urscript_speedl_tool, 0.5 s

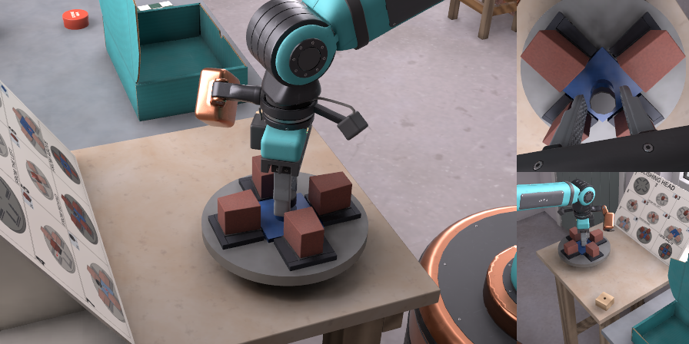R 42 639 836, 0 100 0, -20 0 -98, 41. Camera 725, 1 58 81, 100 -1 0

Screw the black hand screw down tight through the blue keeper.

speedl(in_tool([0.000, 0.000, -0.001, 0.00, 0.00, -2.03]), a=5)
rq_move(159)
